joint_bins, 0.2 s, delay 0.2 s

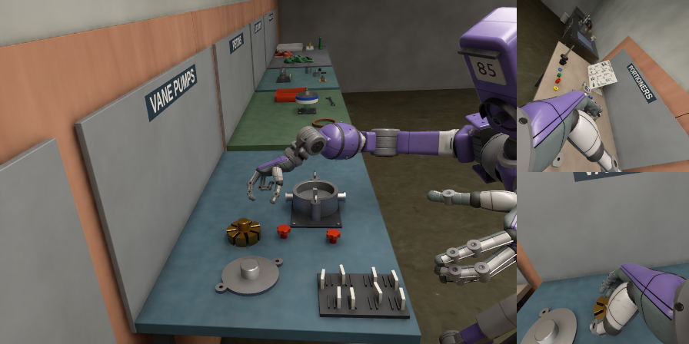R joints 105 39 -63 81 -120 54 -108, 713 -127 151, 21 61 -77, 95 -32 0, 50, tips 15 14 124, 23 79 126, 6 80 125, -10 40 66. L joints 114 109 -38 140 -111 80 -26, 400 406 397, 95 -20 -22, -13 -95 29, 96, tips 15 12 123, 21 -106 124, 4 -106 125, -13 -107 122. Torso joints 370. Base. Camera 572 873 698, 13 -90 -42, -99 -12 -6

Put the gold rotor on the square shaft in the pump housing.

129 115 128 96 137 119 107 135 128 128 128 128 128 128 128 128 128 128 128 128 128 128 128 128 128 128 128 255 128 128 128 128 128 128 128 128 128 128 128 128 128 128 128 128
